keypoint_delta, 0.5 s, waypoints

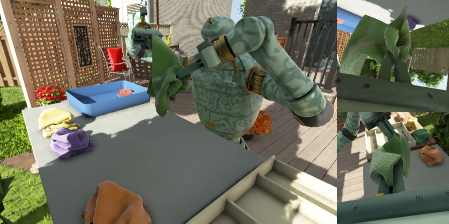R -43 71 743, 43 46 -78, -86 -7 -51, 3. L 42 120 577, -77 54 35, -42 -1 -91, 9. Base. Camera 1232, 0 39 92, 100 -1 0

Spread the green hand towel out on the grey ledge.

R499460504487501493494500499 L499523502490507464519508528 B500500500
